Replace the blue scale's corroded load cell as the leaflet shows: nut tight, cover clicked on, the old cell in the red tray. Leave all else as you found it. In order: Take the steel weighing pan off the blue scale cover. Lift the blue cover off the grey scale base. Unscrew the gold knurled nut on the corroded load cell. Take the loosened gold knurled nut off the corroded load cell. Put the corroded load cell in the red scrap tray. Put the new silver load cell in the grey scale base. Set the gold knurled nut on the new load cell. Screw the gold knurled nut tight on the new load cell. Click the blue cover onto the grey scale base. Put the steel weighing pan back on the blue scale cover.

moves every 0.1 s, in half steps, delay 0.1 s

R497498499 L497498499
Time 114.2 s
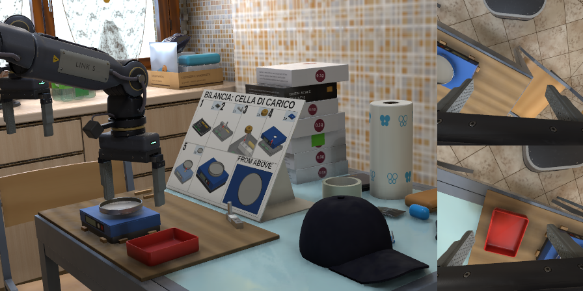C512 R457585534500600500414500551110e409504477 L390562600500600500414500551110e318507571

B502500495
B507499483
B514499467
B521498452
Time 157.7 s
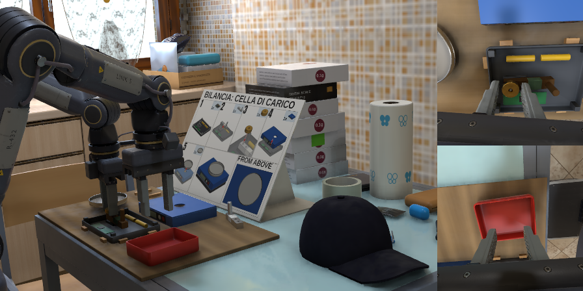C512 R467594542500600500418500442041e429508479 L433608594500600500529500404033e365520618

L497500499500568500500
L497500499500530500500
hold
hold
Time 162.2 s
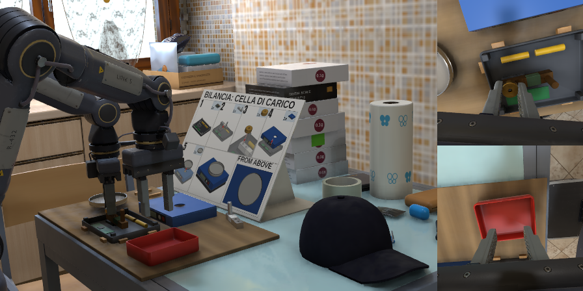C512 R467594542500600500418500442041e429508479 L434608594500600500531500405022e375511559

hold
L497498499
L497494499e501502490
L498492501e502504485
L498492501e502504485
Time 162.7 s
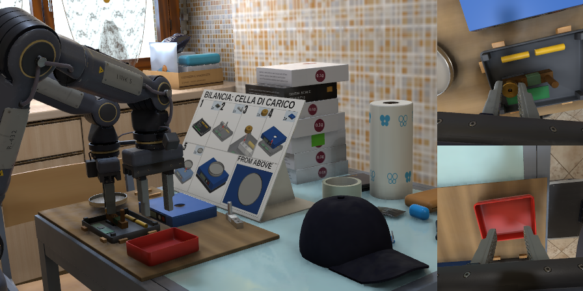C512 R467594542500600500418500442041e429508479 L434608594500600500531500405022e375511557

L498494501e502502492
hold
hold
hold
R490500514 L497494499
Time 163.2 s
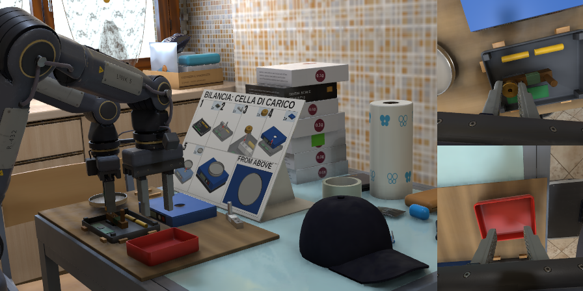C512 R467594542500600500418500442041e429508479 L434607594500600500531500405022e376512556

R479504530 L497488499e499504487
R465506553 L495478503e499504479
R453508572 L492470510e493498488
R442510588 L480468529
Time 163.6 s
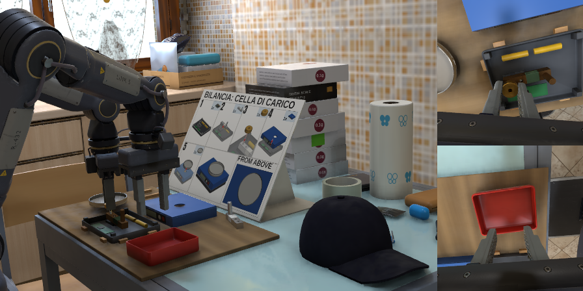C512 R462595550500600500418500442041e432509485 L433604594500600500531500405022e375512553

R436512594 L467474549
R436512594 L450486571
R438512593 L441496586
R440512589 L436504594
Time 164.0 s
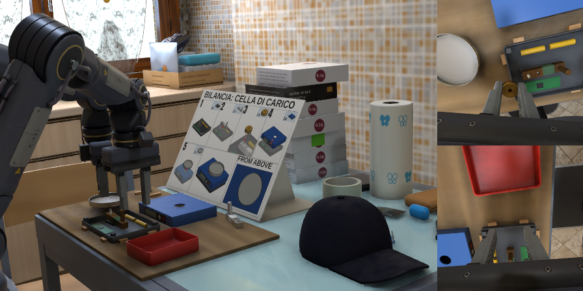C512 R450597569500600499418500442041e436512500 L426600606500600500531500405022e371508561

R445510582 L437506596
R458508561 L438506590
R473504540e505514535 L446502580
R486500518 L458502561
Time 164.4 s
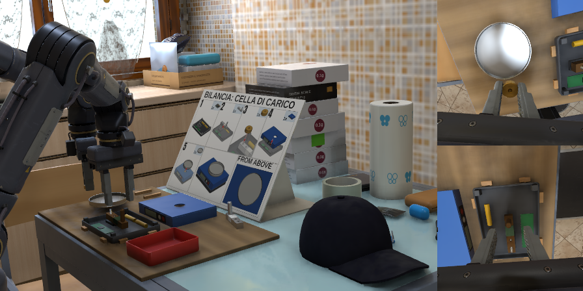C512 R440600584500600499418500442041e436515512 L413601625500600499531499405022e369507572

R494500506 L472500541
L484500519
hold
hold
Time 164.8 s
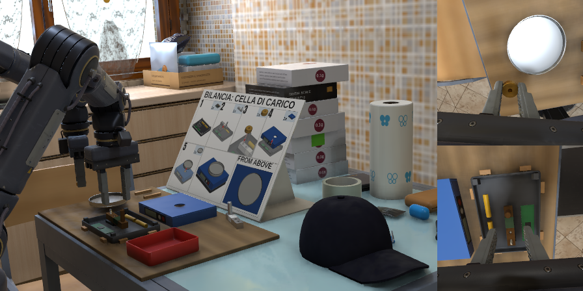C512 R439600586500600500418500442041e436515512 L408602633500600500531500405022e369507576

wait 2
R499498498
L501498497
hold
L501498497
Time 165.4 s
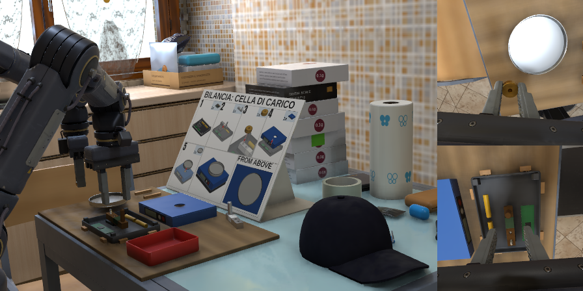C512 R439600586500600500418500442041e436515512 L408602633500600500531500405022e369507575

hold
hold
R499508498503500501494
R499518498505500504500
R499532498508500505500
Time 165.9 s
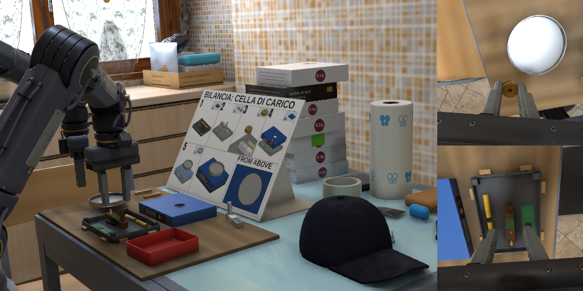C512 R439602586499600501419500442041e437515512 L409602633500600500531500405022e369507575

R499542498509500506504
R498544497508500505500
R499538498
R499524498
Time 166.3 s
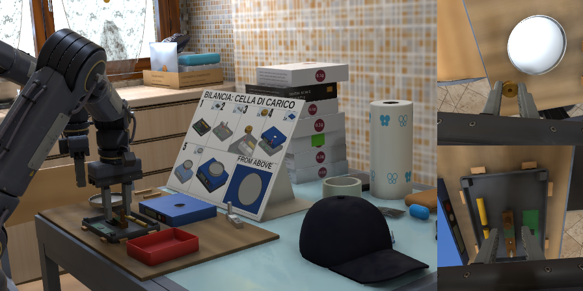C512 R439610586496600506418500442035e440517512 L409602633500600500531500405022e369507575

R499516498
hold
hold
hold
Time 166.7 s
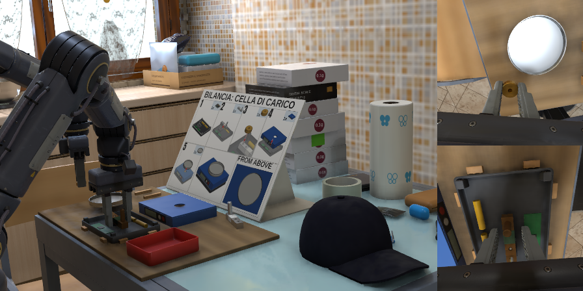C512 R439613586496600506418500442035e440518513 L409602633500600500531500405022e369507575

R499498498501500502466
hold
R499498498500500500500
hold
hold
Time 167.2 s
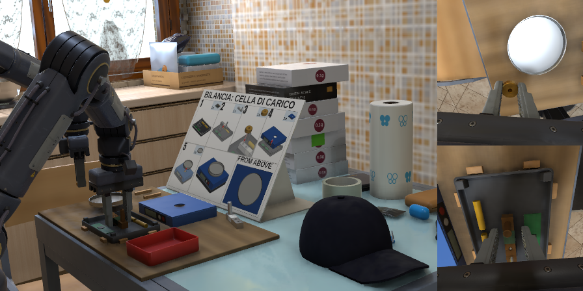C512 R439612586495600506418500442029e440518513 L409602633500600500531500405022e369507575

hold
hold
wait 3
R497498499499500498500
R498498501496500498500
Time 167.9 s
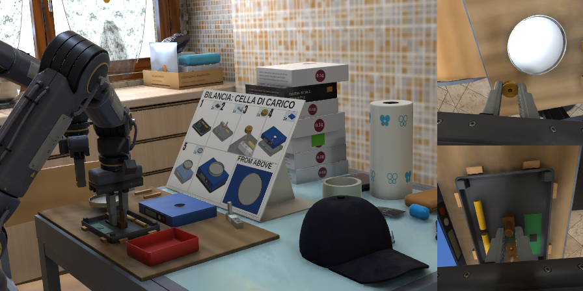C512 R439612586495600506418500442015e440518513 L409602633500600500531500405022e369507575

R500494500494500494500
R498490501493500493500
R497482499494500494500
R497472499496500498500
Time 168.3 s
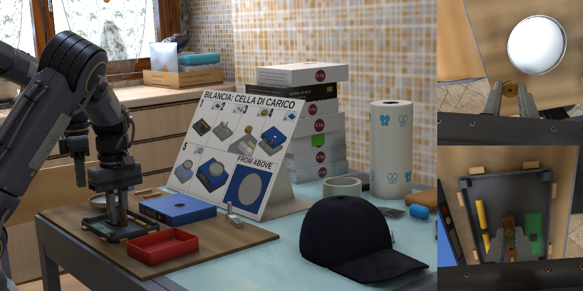C512 R439611586500600501418500442015e438517515 L409602633500600500531500405022e369507575

R499460498497500499500
R500450496500502500500
R510446482500514500500
R520450464500526500500
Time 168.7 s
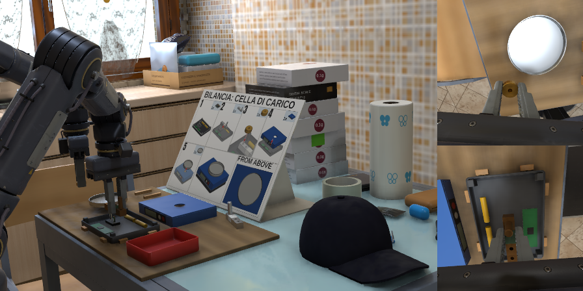C512 R439602586500600500418500443015e436515511 L409602633500600500531500405022e369507575

R534470441500544500500 L499498498502500499500
R546490422500558500500
R554502412500566500500
R558504407500570500500
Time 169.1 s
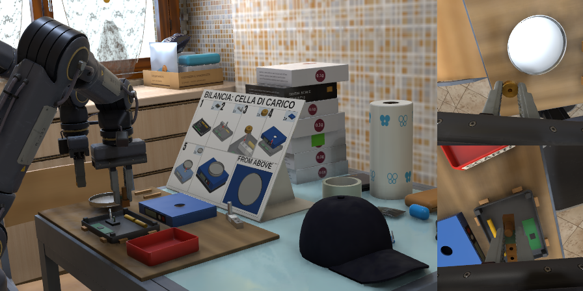C512 R449598570500600501402500481015e433510499 L409602633500600500531500405022e369507575

R557506406498570501500
R554506410500568500500
R550506414500564500500
R547504421499560498500
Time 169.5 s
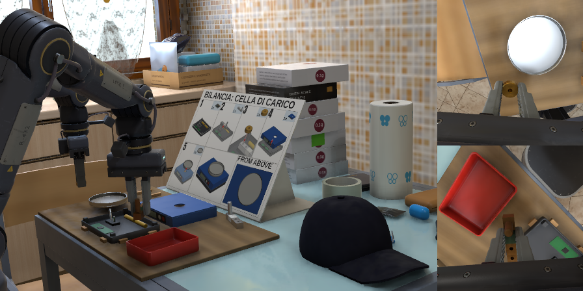C512 R459599553500600501403500525015e429508487 L409602633500600500531500405022e369507575

R537504439497546499500
R522502460500530500500
R511500479500514500500
hold
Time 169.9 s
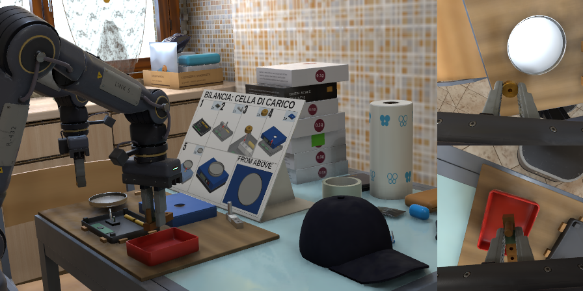C512 R466600542500600500415500553015e427507483 L409601633500600500531500405022e369507575

hold
hold
R500512500
R501526502
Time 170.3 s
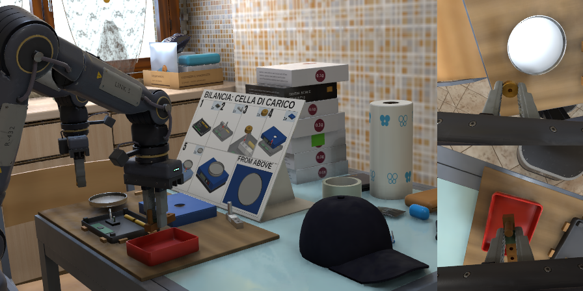C512 R466601542500600500415500552015e428507483 L409601633500600500531500405022e369507575

R503544501
R503550501
R500546500
R499532498
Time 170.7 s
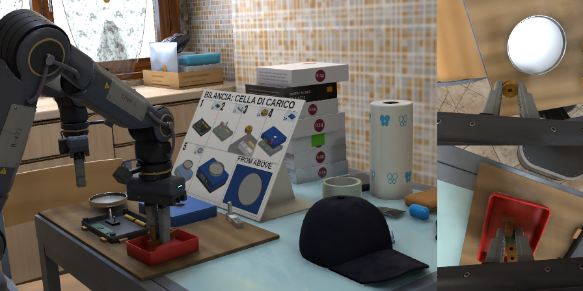C512 R467611542500600500415500552015e432509487 L409602633500600500531500405022e369507575

R497518499
R497510499500502500519
hold
hold
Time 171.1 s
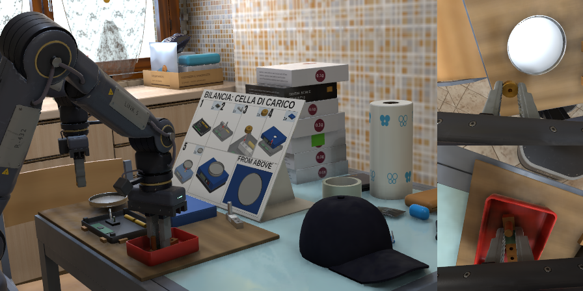C512 R467614542500600500415500553022e433509488 L409601633500600500531500405022e369507575

hold
hold
hold
R499484498
R500466500500498500500
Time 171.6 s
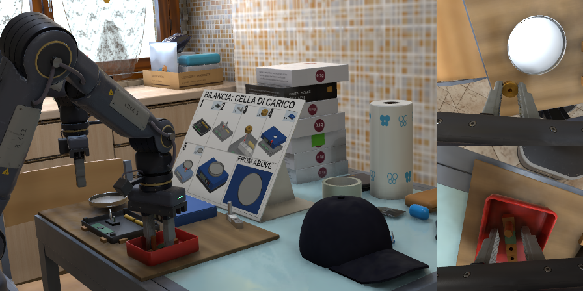C512 R467614542500600500415500553034e433509488 L409602633500600500531500405022e369507575

R503446505500496500500
R510434515500492500506
R525444532500482500500
R541462550500472500500
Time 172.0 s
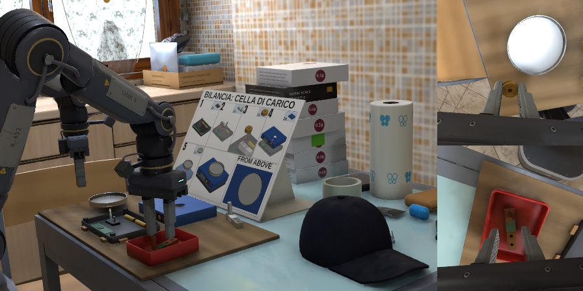C512 R470601545500600500412500547034e431508486 L409601633500600500531500405022e369507575

R555482569500462500500
R562496577500458500500
R565502582500456500500
R566502584501454497500
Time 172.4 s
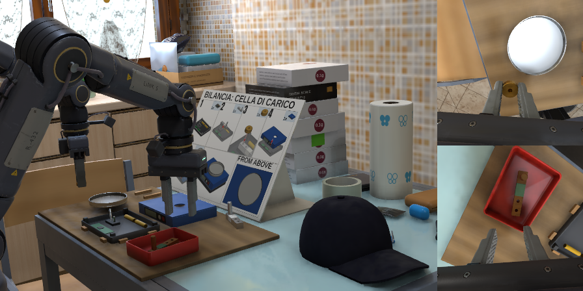C512 R483599561499600500402499519040e442516499 L409602633500600500531500405022e369507575

R566502584501454497500
R566500584502454499500
R564502580502456499500
R556500571502462499500
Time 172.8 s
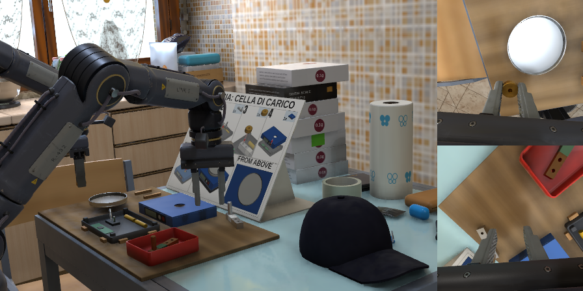C512 R495600576499600500401499490040e452529515 L409602633500600500531500405022e369507575

R542500552501472497500
R528500534501480497500
R513498518
hold
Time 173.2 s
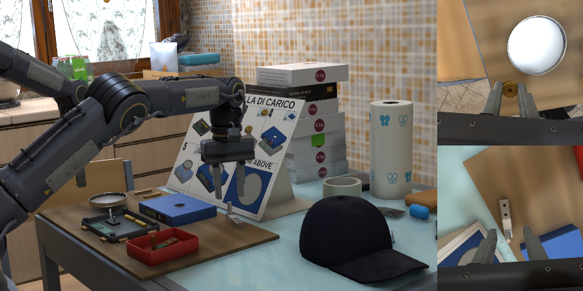C512 R503600586500600500404500471040e455538525 L409602633500600500531500405022e369507575

R499498498500500500500
R499498498
hold
hold
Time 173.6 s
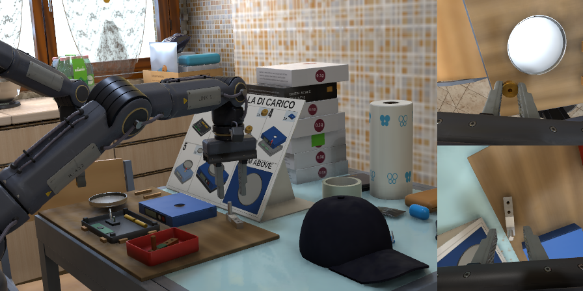C512 R504600587500600500404500471040e455539525 L409602633500600500531500405022e369507575

R497504499502500499494
R497512499
R499524498500500500500
R499534498500500500504
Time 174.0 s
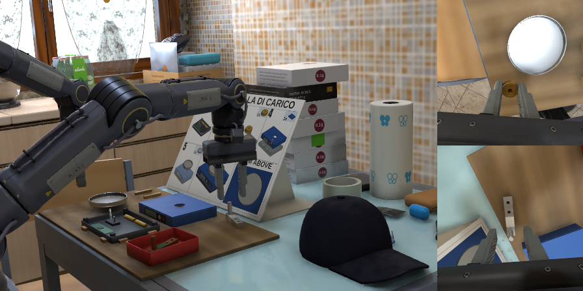C512 R503602587500600500404500471040e455539525 L409601633500600500531500405022e369507575

R497542499
R497542499
R498538497
R498530497
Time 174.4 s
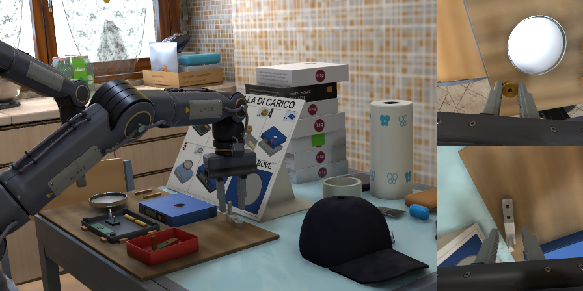C512 R503611587500600500404500471034e457541525 L409602633500600500531500405022e369507575

R497518499
R498510501
hold
hold
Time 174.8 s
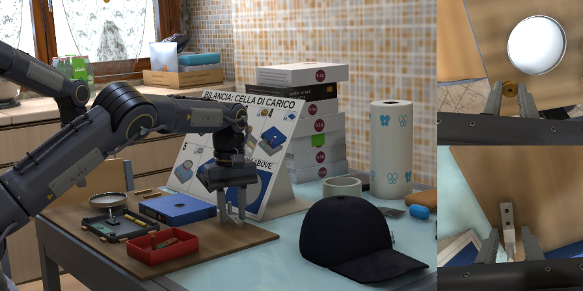C512 R503615587500600500404500471034e457542525 L409602633500600500531500405022e369507575

R499498498500500500466
hold
hold
hold
hold
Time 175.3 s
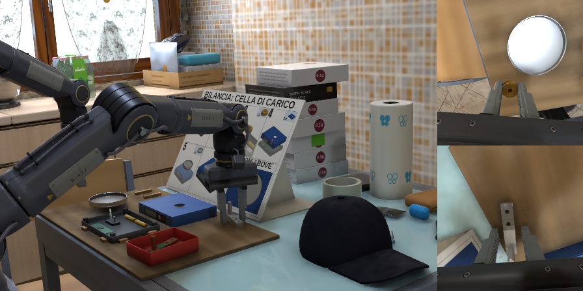C512 R503615587500600500404500471024e457542525 L409602633500600500531500405022e369507575

hold
hold
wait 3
R499484498
R497466499500504500500
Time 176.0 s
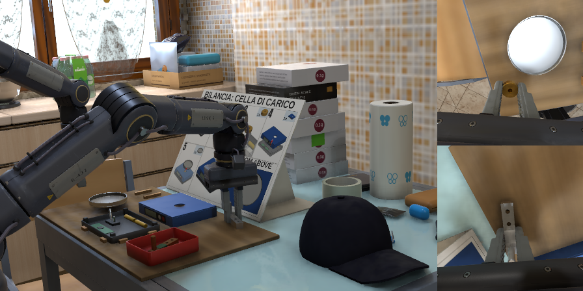C512 R504613587500600500404500471015e457542525 L409602633500600500531500405022e369507575

R494444499500516500500
R487432498499532498500
R471438499500554500500
R452452499500572500500
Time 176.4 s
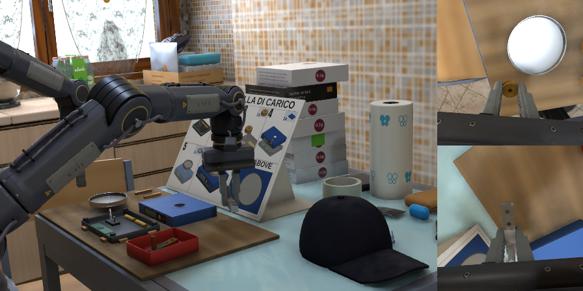C512 R501602587500600500400500493015e453536524 L409602633500600500531500405022e369507575

R432474497500582500500e469452481
R415488496500590500500
R409498498500592500500
R406498497500594500500
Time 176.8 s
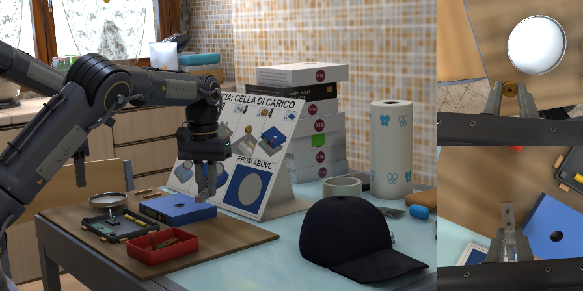C512 R482599587501600500420501560015e445525520 L409602633500600500531500405022e369507575

R406498497501590502500
R409498498501590502500
R405498498501594502500
R407498499500592500500
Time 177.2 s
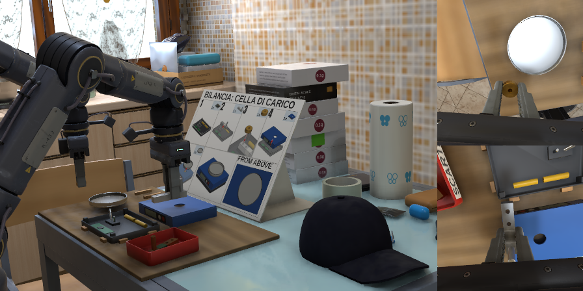C512 R466599586500600500466500594015e434516518 L409602633500600500531500405022e369507575

R406498497500592500500
R409498498500592500500
R414502497501594502500
R425506497501590502500
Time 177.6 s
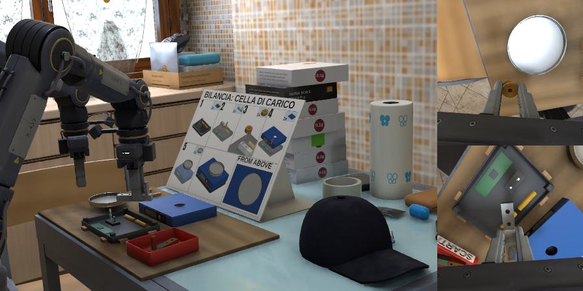C512 R445599586500600500539500592015e422510518 L409602633500600500531500405022e369507575

R444514497500586500500
R464520499500578500500
R483520499500560500500
R494514499500540500500
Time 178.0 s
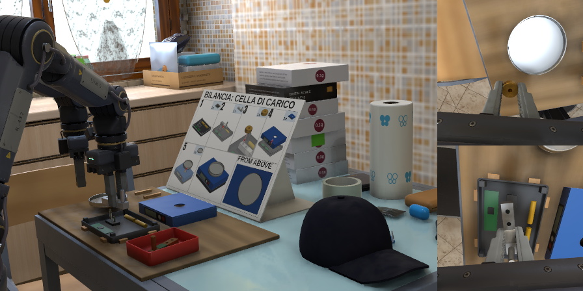C512 R439603586500600500576500565015e415508520 L409602633500600500531500405022e369507575

R499506498500520500500
R499502498
hold
hold
hold
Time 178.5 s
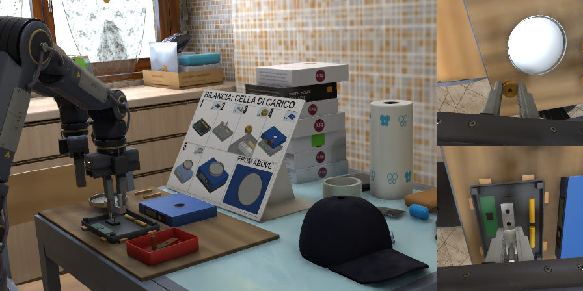C512 R439604586500600500581500558015e415509521 L409602633500600500531500405022e369507575

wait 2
R500502500
R500504500
R499506498500502500500
R497508499
R499510498
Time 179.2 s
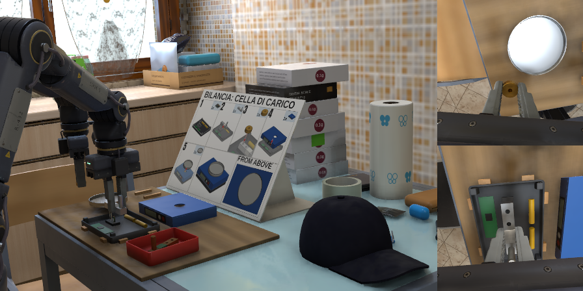C512 R439605586500600500582500558015e415509522 L409602633500600500531500405022e369507575

R499510498
R499510498
R499510498
R499510498
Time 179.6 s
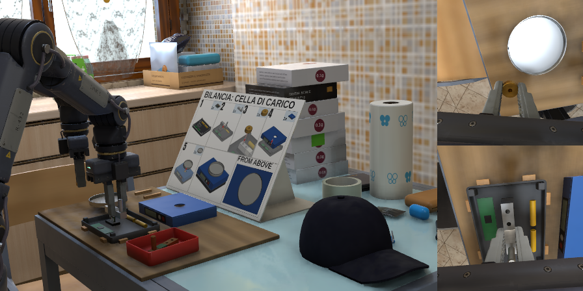C512 R439608586500600500582500558015e415510523 L409602633500600500531500405022e369507575

R499510498
R499510498
R499510498
R499510498
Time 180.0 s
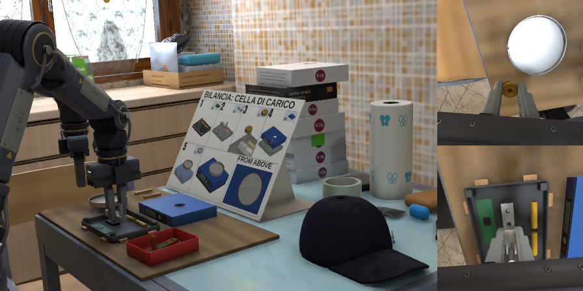C512 R439611586500600500582500558015e416510524 L409602633500600500531500405022e369507575

R499510498
R499510498
R499508498
R499506498
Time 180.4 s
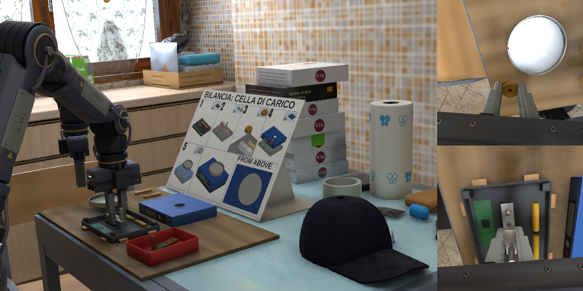C512 R439612586500600500582500558015e416510525 L409601633500600500531500405022e369507575

R499498498
hold
hold
hold
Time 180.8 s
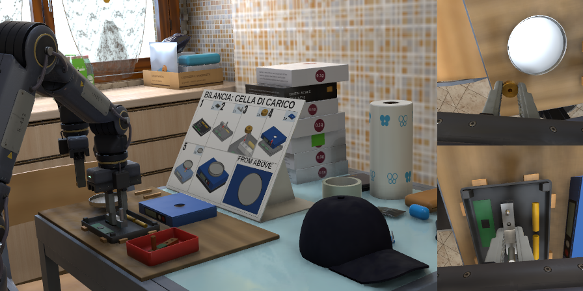C512 R439612586500600500582500558015e416511525 L409602633500600500531500405022e369507575

hold
hold
R499500498500500500525
hold
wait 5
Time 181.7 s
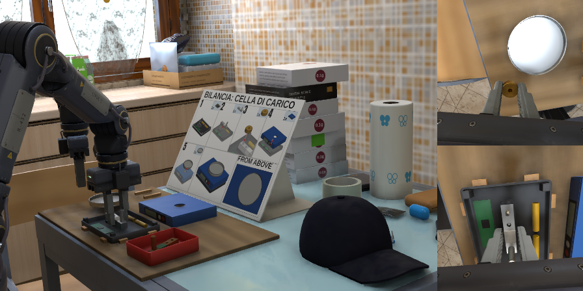C512 R439612586500600500582500558036e416511525 L409602633500600500531500405022e369507575

hold
R499496498
R499484498
R501468497500498500500 L501498497
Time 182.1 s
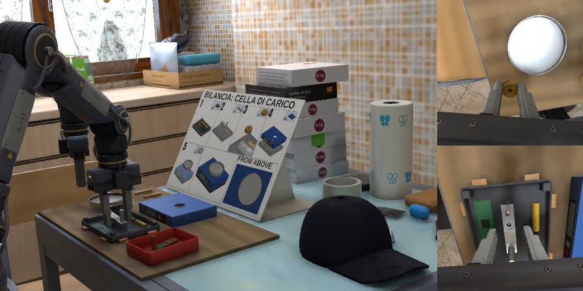C512 R439611586500600500582500558040e416510524 L409602633500600500531500405022e369507575

R503450493500492500500 L506496487500502500500
R508438486500480500508 L514496473500504500500
R519444469500460500500 L529494451500506500500
R529462451500440500500 L540492435500508500500
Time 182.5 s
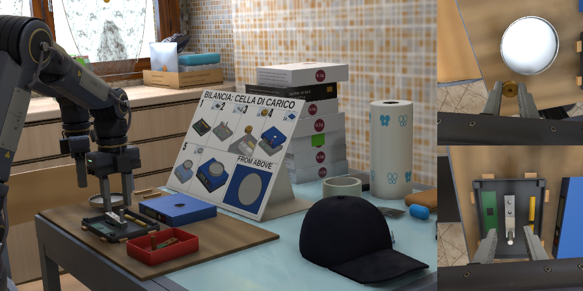C512 R441600583500600500572500570040e416507517 L412601628500600500528500404022e369507572

R537478439500422500500 L549490420500512500500
R540486435500414500500 L550488414500512500500
R542490431500408500500 L555488411500514500500
R542492431500408500500 L555490414500512500500
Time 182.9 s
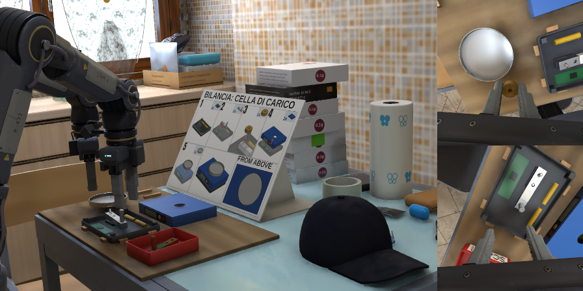C512 R449597570500600500520500598048e422506504 L423599611500600501520501402022e369507563

R544492430500406500500 L550492417500512500500
R542492431500406500500 L543492426499510498500
R541490434499408498500 L532492445499508498500
R541490434499408498500 L522494463
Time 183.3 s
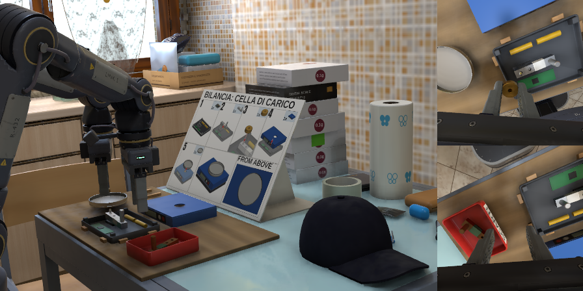C512 R459595554500600501447500585048e424505492 L433597595500600501512501401022e371509556

R538492436497412499500 L508496483500502500500
R534492441498420501500 L502498496
R526494458500440500500
R518496472500460500500
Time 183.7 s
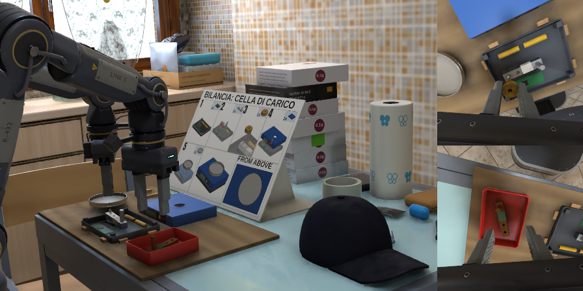C512 R466594544500600501414499551048e424506484 L434597593500600501512501401022e371510555

R506496487499480498500
hold
hold
hold
